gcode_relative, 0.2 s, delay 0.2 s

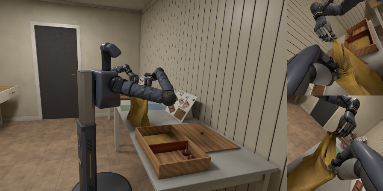R 373 -82 366, 5 33 -94, 5 94 33, 0, tips 12 42 124, 21 46 124, 1 51 127, -12 47 122, -28 49 109. L 373 123 366, 5 -33 -94, -5 94 -33, 0, tips 14 -38 125, 21 -50 126, 3 -47 125, -12 -47 122, -28 -49 109. Base. Camera -449 -1250 605, 55 81 -21, 83 -56 4

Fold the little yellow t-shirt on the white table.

T1 G91 G1 X18.3 Y0.4 Z-15.4 A0.5 B-0.8 C-0.8 S0.1
T2 G91 G1 X18.0 Y-0.3 Z-15.8 A-0.6 B-0.2 C1.3 S0.0
